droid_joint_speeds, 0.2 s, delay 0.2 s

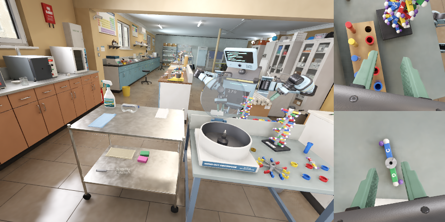R joints 138 31 -119 121 -108 52 58, 477 -76 89, 29 24 -93, 62 -79 0, 36. L joints 135 77 -81 113 -56 88 -44, 425 306 291, 2 -50 -86, -100 -6 1, 36. Torso joints 346. Base. Camera 1895 136 618, -79 -47 -40, -54 84 6

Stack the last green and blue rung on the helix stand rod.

[-0.22, -0.13, -0.13, -0.18, -0.26, -0.16, 0.06, 0.67, -0.01, 0.01, -0.01, 0.01, -0.01, -0.01, -0.01, 0.67, 0.005, 0.000, 0.000, 0.00]
